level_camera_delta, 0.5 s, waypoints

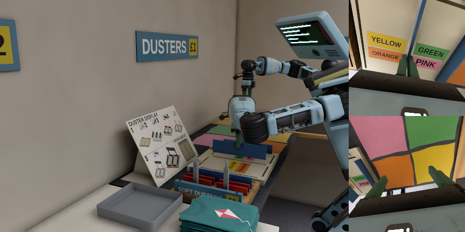R 440 299 1812, 0 100 -1, 47 1 88, 110. L 303 447 1374, 0 100 -1, 47 1 88, 5. Base. Camera 551, 0 21 98, 100 1 0

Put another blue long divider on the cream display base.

R500499500500500500500 L504518508500500500495 B500500500
